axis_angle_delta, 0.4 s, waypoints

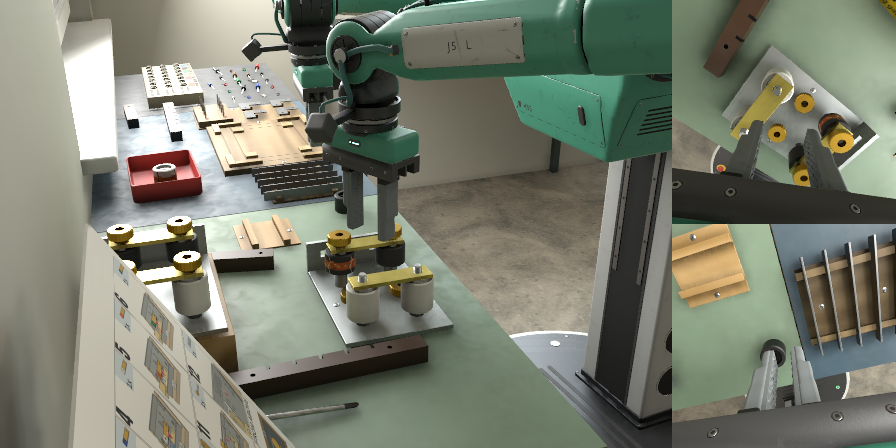R 496 -135 123, 0 1 -100, -19 -98 -1, 15. L 553 215 126, 0 1 -100, 38 -92 0, 40. Base. Camera 879 964 504, -32 -85 -42, -93 37 -3

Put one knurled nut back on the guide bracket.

right position: 0.0 0.0 0.0
left position: 1.4 -2.7 -1.1; rotation: -0.01 -0.01 1.00 35.6
base: 0.0 0.0 0.0
